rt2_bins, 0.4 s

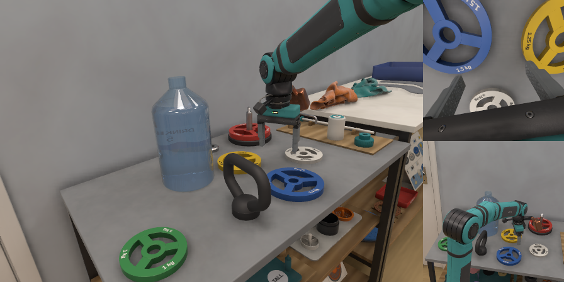R 658 9 92, 2 -2 -100, 75 66 0, 90. Base. Camera -13 358 394, 91 -20 -35, -24 -97 -7

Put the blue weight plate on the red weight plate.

0 81 127 114 130 131 136 45 128 128 128
